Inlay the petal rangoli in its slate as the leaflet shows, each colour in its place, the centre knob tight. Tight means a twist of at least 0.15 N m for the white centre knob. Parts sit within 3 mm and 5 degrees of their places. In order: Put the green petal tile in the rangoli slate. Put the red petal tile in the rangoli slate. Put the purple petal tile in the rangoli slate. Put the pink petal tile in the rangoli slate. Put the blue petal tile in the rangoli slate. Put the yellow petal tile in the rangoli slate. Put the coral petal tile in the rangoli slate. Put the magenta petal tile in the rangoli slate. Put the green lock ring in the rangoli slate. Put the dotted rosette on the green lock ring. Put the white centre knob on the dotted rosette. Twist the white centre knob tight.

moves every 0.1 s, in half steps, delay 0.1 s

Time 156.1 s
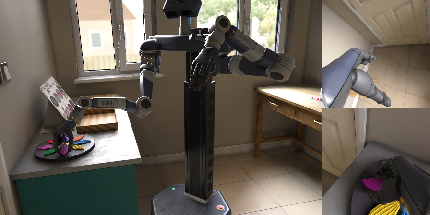C516 R384627527514589456404500471018t515523624i515568625m506545563r490543556l478542551e474596586 L535550496500600500562500578096t515512623i521394624m504394625r487393622l472396602e619539518

R499504506483500496500t501512497i501489497
R499502506490500497500t500504499i500496499
Rt500499500i500501500
Rt500498500i501502500
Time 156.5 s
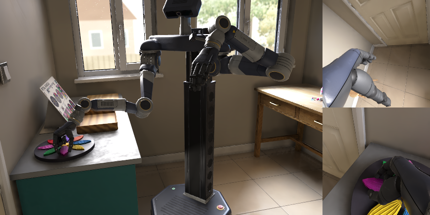C516 R384627528515585449404500471020t515522624i515569625m506545563r490543556l478542551e474597588 L536550496500600500562500578096t515512623i521394624m504394625r487393622l472396602e619539518

Rt500497500i501503500
Rt499495500i500504500
R500498502t499492500i500507500m500499505r500500503l500498503
Rt499492500m500500506r500499504l500499503
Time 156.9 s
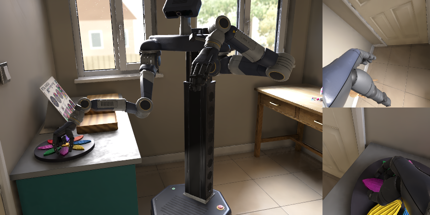C516 R384627528516585449404500471026t515518624i515574625m506545564r490542557l478542551e474597587 L535550496500600500562500578096t515512623i521394624m504394625r487393622l472396602e619539518

Rt500493500i500503500m500500506r500498507l501498505
Rm500500506r500499504l501499502
R501486504t500500501m500499505r500501503l500500502
R501470508500502500500t500498500i500505500r500500502l500500502
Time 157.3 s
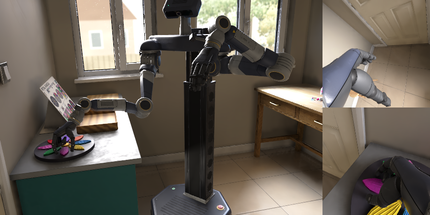C516 R384626528516585449404500471034t515512624i515578625m506544573r490541563l478540556e474597587 L535550496500600500562500578096t515512623i521394624m504394625r487393622l472396602e619539518

R506452530498508500500t500491500i500513500r500500502e513494492
R514444559498516500500t500491500m500500501l500500502
R520452592498526498500r500500502
R523464614498534498500r500499501
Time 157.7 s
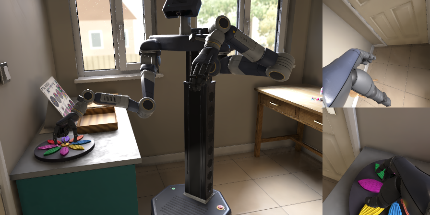C516 R387615540509584447401500483048t515504625i515590625m506544574r490541565l478540558e479599588 L535550496500600500562500578096t515512623i521394624m504394625r487393622l472396602e619539518

R522474624498536498500r500499501l501500501
R520480626498536498500e539528539
R519486629498538500500l501499501e538526542
R519488629498538500500
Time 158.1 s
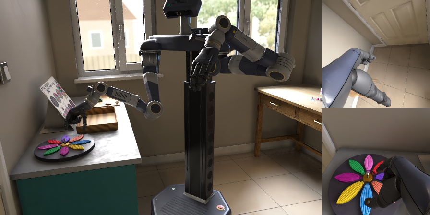C516 R391611566493583445401500511049t515503625i515590625m506544574r490540566l479540559e489606598 L535550496500600500562500578096t515512623i521394624m504394625r487393622l472396602e619539518

R517490629498538498500
R515490629498538498500
R510492628500538500500e519514538
R510494628500538500500e518508528
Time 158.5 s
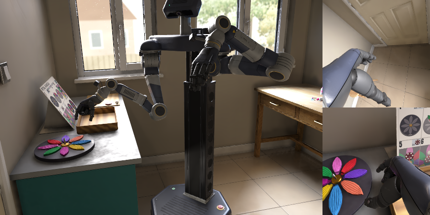C516 R393608594477582447408500539049t515503625i515590625m506544574r490540566l479539559e494611608 L535550497500600500562500578096t515512623i521394624m504394625r487393622l472396602e619539518

R508496628498538500500e512504517
R506496628498538500500
R504498628498538500500
R502498629498538500500
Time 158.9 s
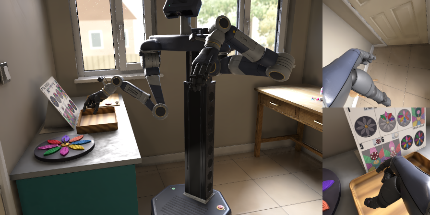C516 R394607621463581454423500563049t515503625i515590625m506544574r490540566l479539559e496611610 L535550496500600500562500578096t515512623i521394624m504394625r487393622l472396602e619539518

R500498627500538500500e475508511
R498500627500538500500e471512526
R496500626498538502500e471516542
R496502624498538502500e476520566
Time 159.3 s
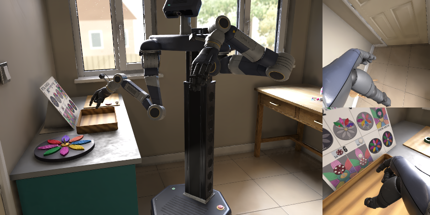C516 R394607649451580466444501583049t515503625i515590625m506544574r490540566l479539559e489613616 L535550496500600500562500578096t515512623i521394624m504394625r487393622l472396602e619539518

R494500610500534502500e488522592
R494502596500530502500e511516630 L500498502
R494504594500528502500e521502651
R491504606500532502500
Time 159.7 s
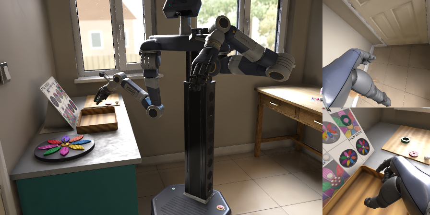C516 R392608672443580479465500594049t515503625i515590625m506544574r490540566l479539559e490616642 L535550496500600500562500578096t515512623i521394624m504394625r487393622l472396602e619539518

R485502617498536502500
R484504623498538502500
R482504623501538504500
R481506621501538504500
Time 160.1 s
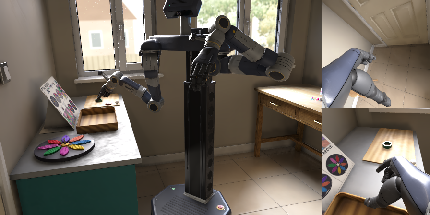C516 R389608699438578494492501600049t515503625i515590625m506544574r490540566l479539559e488611665 L535550497500600500562500578096t515512623i521394624m504394625r487393622l472396602e619539518

R479508622500538502500
R477510622500536502500
R477512620502536502500
R475516620502536502500
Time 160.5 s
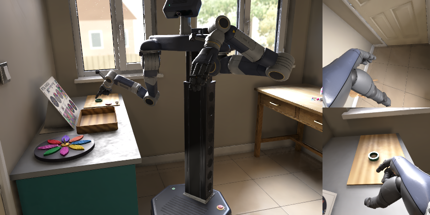C516 R383610726438577512519501598049t515503625i515590625m506544574r490540566l479539559e480604679 L535550497500600500562500578096t515512623i521394624m504394625r487393622l472396602e619539518

R473518618502536502500
R471522617502536502500
R472526612502536502500
R475532600502532502500
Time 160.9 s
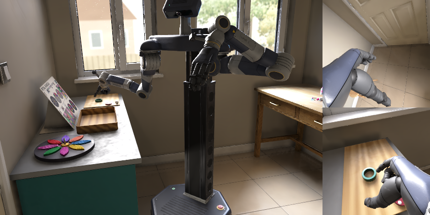C516 R377614752442576529545500589049t515503625i515590625m506544574r490540566l479539559e467593688 L535550497500600500562500578096t515512623i521394624m504394625r487393622l472396602e619539518

R480536579500524502500
R488534550500514500500
R497526525502508500500
R503516508
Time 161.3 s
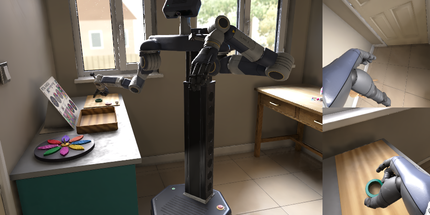C516 R373621765445575536556500583049t515503625i515590625m506544574r490540566l479539559e457587691 L535549497500600500562500578096t515512623i521394624m504394625r487393622l472396602e619539518

hold
hold
hold
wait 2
R502500498
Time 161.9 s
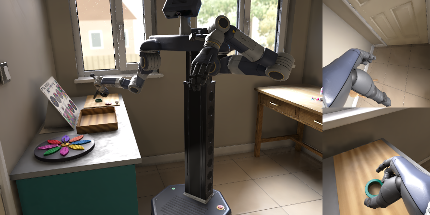C516 R374622765446575537556500583049t515503625i515590625m506544574r490540566l479539559e457587690 L535549497500600500562500578096t515512623i521394624m504394625r487393622l472396602e619539518

hold
R502500500
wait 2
R502512500
R500526498498500500500
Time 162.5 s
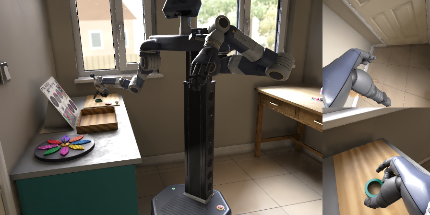C516 R374622765446575537556500583049t515503625i515590625m506544574r490540566l479539559e457587690 L535549497500600500562500578096t515512623i521394624m504394625r487393622l472396602e619539518

R500528498
R500522500t500503500i500495500
R502514500t500511500i500488500
R502506500t500511500i500488500
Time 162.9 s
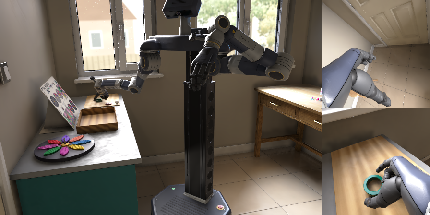C516 R374628765446576536556501583046t515505625i515587625m506544574r490540566l479539559e456588689 L535549497500600500562500578096t515512623i521394624m504394625r487393622l472396602e619539518

Rt500510500i500495500
R502500500t500499500
Rt500503500i500494500m500500499r500500499l500500499
Rt501507499i501489499m500500497r500500497l500500497
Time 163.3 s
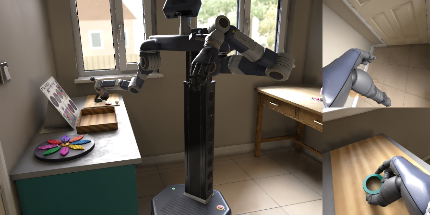C516 R374628764446576536556501583037t515511625i515581625m506544574r490540566l479539559e456588689 L535550497500600500562500578096t515512623i521394624m504394625r487393622l472396602e619539518

R502498500t501511499i501488499
R502486498m500500497r500500497l501501497
R505474491500496500500t501513499i501488499m500500497r500500497
R514464464500490500500t500513499m500500497r500500497l501501498
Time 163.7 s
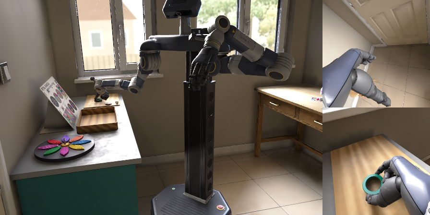C516 R374626763445576536555501583035t515511624i515579626m506544570r490540562l479540555e458588690 L535549497500600500562500578096t515512623i521394624m504394625r487393622l472396602e619539518

R522462435500484500500m500500497r500500497l500500498e562532496
R529464410500476500500e576536492
R531468393500472500500t501512499i501487498m500500497r500501497l500500498
R530472385500470500500
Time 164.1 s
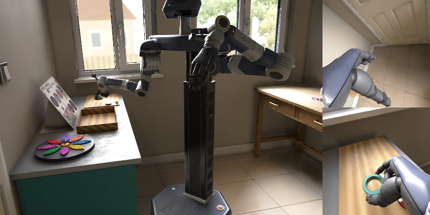C516 R379618745440576527541500591035t514512624i515579626m506544567r490540559l479540553e473596687 L535549497500600500562500578096t515512623i521394624m504394625r487393622l472396602e619539518

R527474384500468500500m500500497l500501498
R525476384498468500500r499501499
R525478384498470500500
R523478384500468500500i501488498m500501499r500501499l500501499
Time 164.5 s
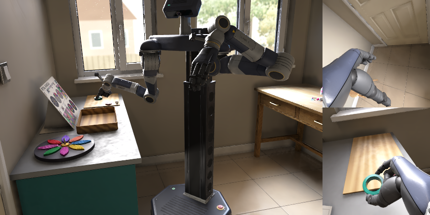C516 R384613719436576512519500598035t514511624i515579625m506544564r490541557l478541551e484605678 L535550497500600500562500578096t515512623i521394624m504394625r487393622l472396602e619539518

R519480385500468500500
R517482383498468500500
R517484383498468500500r499501499
R515484383500468500500
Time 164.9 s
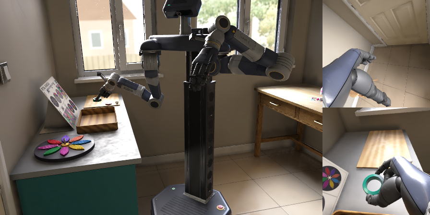C516 R388609692434575497496500600036t514511624i515579625m506545563r490542556l478542551e491610666 L535550497500600500562500578096t515512623i521394624m504394625r487393622l472396602e619539518

R511484382500466498500
R509486382498466498500e510516452
R507488382498468500500e507512461
R505488382500468500500e504504485
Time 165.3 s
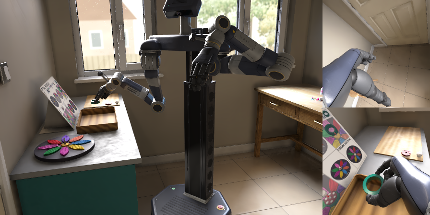C516 R390605666437576481472500596036t514511624i515579625m506545563r489542556l478542551e493614656 L535550496500600500562500578096t515512623i521394624m504394625r487393622l472396602e619539518

R505488382500466500500e496502499
R501490383498466500500e487504492
R499492383498466500500e481508474
R497492381500466500500e479512448
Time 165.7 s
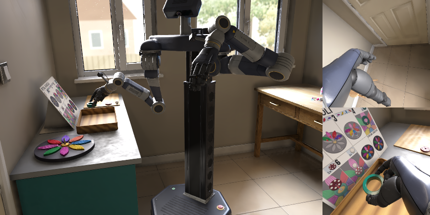C516 R391603639444575466449500586036t514511624i515579625m506545563r489542556l478542551e491615654 L535550496500600500562500578096t515512623i521394624m504394625r487393622l472396602e619539518

R495494382500466500500e484514409
R491496382498466500500e501508365
R489496382498468500500e506496358
R489498382500468500500e502486387
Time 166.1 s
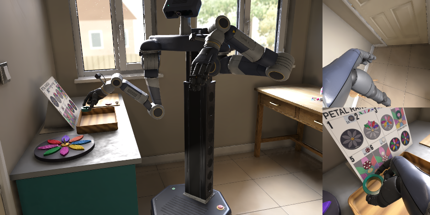C516 R389603612455576453429501570036t514511624i515579625m506545563r489543556l478542551e490616628 L535550496500600500562500578096t515512623i521394624m504394625r487393622l472396602e619539518

R485498385500468500500
R481504385498466500500
R479508384498466500500
R477512384498468502500
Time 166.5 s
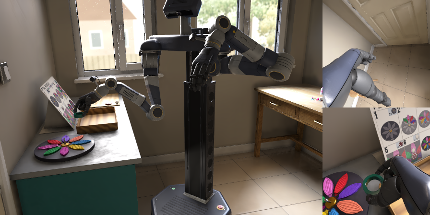C516 R386603585468576443414501550036t514511624i515579625m506545563r489543556l478542551e488612611 L535550496500600500562500578096t515512623i521394624m504394625r487393622l472396602e619539518

R475516386500468502500t502512499r500501500
R476526388500468500500
R474536392498470500500
R477550412498474500500
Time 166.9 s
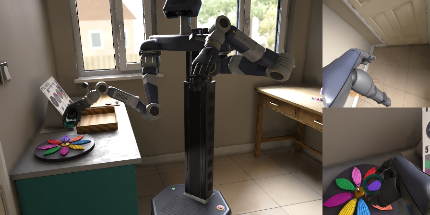C516 R381609560482576438404500528036t515511624i515579625m506545563r490543556l478542551e483608601 L535550496500600500562500578096t515512623i521394624m504394625r487393622l472396602e619539518

R482558436498480500500
R490552467498490500500
R496538488
R500520502
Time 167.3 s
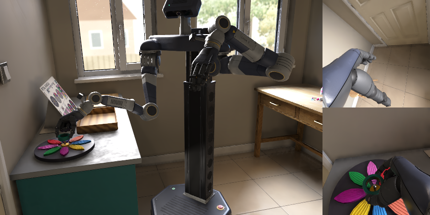C516 R378619550488576436402500519036t515511624i515579625m506545563r490543556l478542551e481608601 L535550496500600500562500578096t515512623i521394624m504394625r487393622l472396602e619539518

hold
R501502504
hold
hold
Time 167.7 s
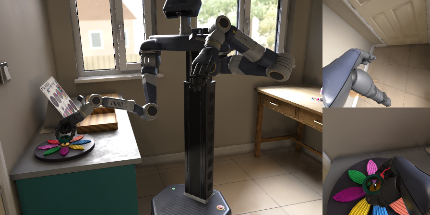C516 R378620550488576436402500519036t515511624i515579625m506545563r490543556l478542551e481608602 L535550496500600500562500578096t515512623i521394624m504394625r487393622l472396602e619539518

hold
hold
R499498504
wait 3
R501506504500498498500
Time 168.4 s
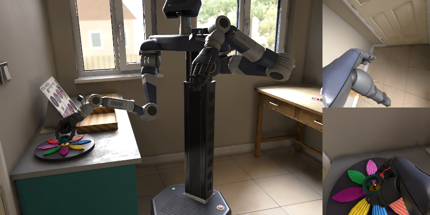C516 R378620550488576436402500519036t515511624i515579625m506545563r490543556l478542551e481608602 L535550496500600500562500578096t515512623i521394624m504394625r487393622l472396602e619539518

R499514504e499498496
R498518502
R500516500
R501514504
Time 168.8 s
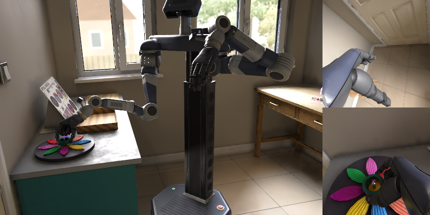C516 R378623550489576436402501518036t515511624i515579625m506545563r490543556l478542551e481608602 L535550496500600500562500578096t515512623i521394624m504394625r487393622l472396602e619539518

R501510504t500510499i501491499
Rt500503500i500497500
Rt500499500i500501500
Rt500498500i500502500
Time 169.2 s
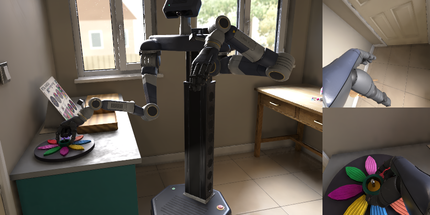C516 R378625550489576435402501518037t515510624i515580625m506545563r490543556l478542551e481608603 L535550496500600500562500578096t515512623i521394624m504394625r487393622l472396602e619539518

Rt500497500i500503500
Rt500496500i500504500
R500500502i500506500m500499505r500498504l500498504
Rt500499500m500498507r500499503l500499503
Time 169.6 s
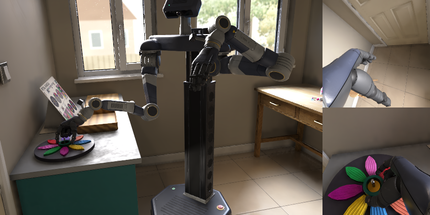C516 R378625550489576435402501518043t515506624i515585625m506544564r490543557l478541551e481608603 L535550496500600500562500578096t515512623i521394624m504394625r487393622l472396602e619539518

R500498502m500499507r500498506l501498506
R500486502m500500506r500499504l501500503
R501472506500502500500r500500504l500500503
R504462530500510500500r500500502l500500502
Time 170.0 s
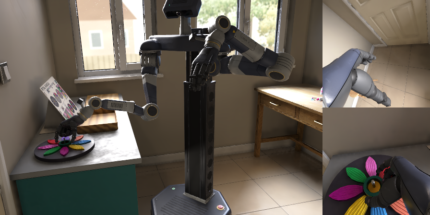C516 R378622551489576436402501519044t515506624i515587625m506543573r490541563l478540557e481608602 L535550496500600500562500578096t515512623i521394624m504394625r487393622l472396602e619539518

R508456560502520498500i500499500m500500501r500499503l501499503
R511464589504530498500t500505500i500494500r500499502l501499501
R514478611504538498500t500502500i500498500r500500502l501499501
R515486619504540498500t500504500i500496500r501500500
